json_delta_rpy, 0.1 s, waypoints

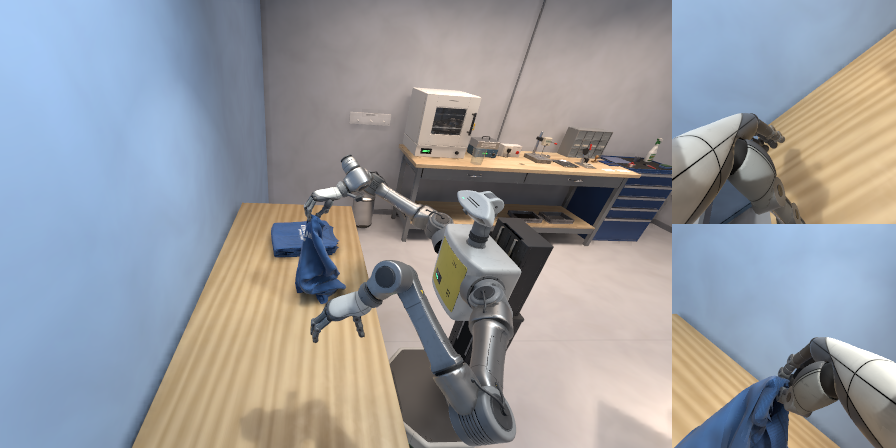R 655 -146 376, 36 7 -93, 92 14 36, 0, tips 19 52 131, 26 68 136, 6 63 134, -11 61 132. L 580 345 306, 0 0 -100, -100 0 0, 104, tips 9 10 133, 25 -112 135, 7 -113 135, -11 -113 131. Base. Camera 666 902 963, -8 -86 -50, -100 5 7

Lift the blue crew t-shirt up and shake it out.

{"right": {"position": {"x": 5.7, "y": 18.4, "z": 35.4}, "rotation": {"roll": 0.0, "pitch": -0.8, "yaw": 0.2}, "thumb": {"thumb_x": 1.6, "thumb_y": 20.8, "thumb_z": -11.7}, "index": {"index_x": -3.4, "index_y": -18.9, "index_z": -7.1}, "middle": {"middle_x": 0.0, "middle_y": -6.9, "middle_z": -3.0}, "ring": {"ring_x": 0.0, "ring_y": 0.9, "ring_z": 0.0}}, "left": {"position": {"x": 0.0, "y": -0.7, "z": 0.1}, "rotation": {"roll": 0.0, "pitch": -0.1, "yaw": 0.0}}, "base": {"forward": -0.1, "left": 0.8, "turn_left": 0.0}}
